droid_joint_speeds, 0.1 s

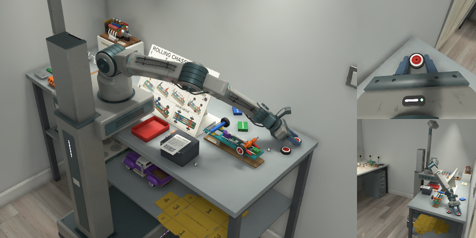R joints 82 81 42 69 34 -15 99, 493 -662 15, 54 -57 -62, -73 -68 0, 42. Torso joints 579. Base. Camera -931 -1278 1134, 61 56 -57, 68 -74 0

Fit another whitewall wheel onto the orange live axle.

[0.00, 0.00, 0.00, 0.00, 0.00, 0.00, 0.00, 0.71, 0.000, 0.000, 0.000, 0.00]
